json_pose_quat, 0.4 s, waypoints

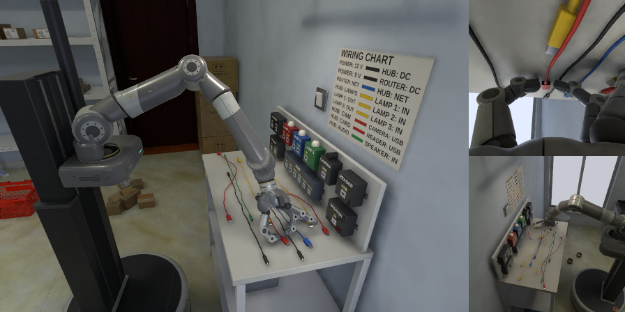R 702 -189 8, 25 -43 -87, 90 43 4, 22, tips 0 -24 158, 30 125 156, 0 22 160, -30 125 157. Camera 507 -860 671, 4 89 -45, 100 -4 -1
{"arm": {"position": [0.702, -0.189, 0.008], "rotation": [0.230, 0.520, 0.814, -0.120], "gripper": 0.022, "thumb": [0.000, -0.024, 0.158], "index": [0.030, 0.125, 0.156], "middle": [0.000, 0.022, 0.160], "ring": [-0.030, 0.125, 0.157]}}

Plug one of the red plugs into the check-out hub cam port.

{"arm": {"position": [0.701, -0.189, 0.002], "rotation": [0.229, 0.520, 0.814, -0.121], "index": [0.030, 0.123, 0.158], "middle": [0.000, 0.022, 0.161]}}
